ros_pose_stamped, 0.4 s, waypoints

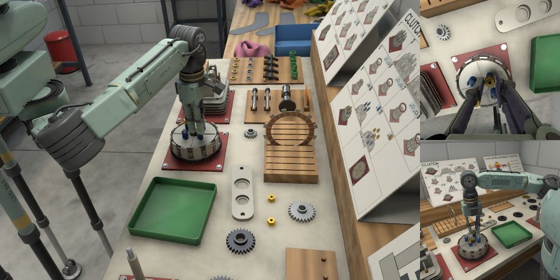R 621 77 118, 0 0 -100, -23 -97 0, 23. Base. Camera 832 -716 691, -18 77 -61, 98 16 -9
pose: {position: {x: 0.6210, y: 0.0774, z: 0.1178}, orientation: {x: 0.993, y: -0.114, z: -0.002, w: 0.000}}
gripper: {position: 0.0234}
base: {forward: 0.0000, left: 0.0000, turn_left: 0.000}

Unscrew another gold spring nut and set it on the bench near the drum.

pose: {position: {x: 0.6208, y: 0.0771, z: 0.1174}, orientation: {x: 0.828, y: -0.561, z: -0.002, w: -0.001}}
base: {forward: 0.0001, left: 0.0000, turn_left: 0.000}
